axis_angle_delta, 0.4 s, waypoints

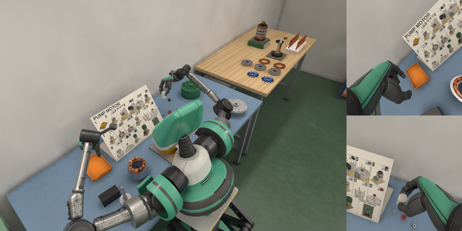R 594 -363 200, 3 41 -91, 100 -6 1, 21, tips 15 28 124, 24 64 125, 6 64 125, -10 42 56, -22 42 51. L 468 241 261, -1 0 -100, -99 17 1, 23, tips 15 -20 124, 15 -73 125, 6 -43 74, -10 -40 66, -21 -39 59. Base. Camera -251 486 1056, 50 -55 -66, -76 -65 -3

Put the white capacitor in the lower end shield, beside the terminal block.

right position: -3.7 0.0 2.3; rotation: 0.08 0.22 0.97 3.3; gripper: 0.6; thumb: 0.1 2.0 -0.6; index: -0.2 -1.0 -0.3; middle: 0.1 -0.9 -0.3; ring: 0.0 -0.1 0.1; little: 0.0 0.0 0.0
left position: 0.0 0.0 0.0; thumb: 0.0 0.0 0.0; index: 0.0 0.0 0.0; middle: 0.0 0.0 0.0; little: 0.0 0.0 0.0
base: 0.0 0.0 0.0
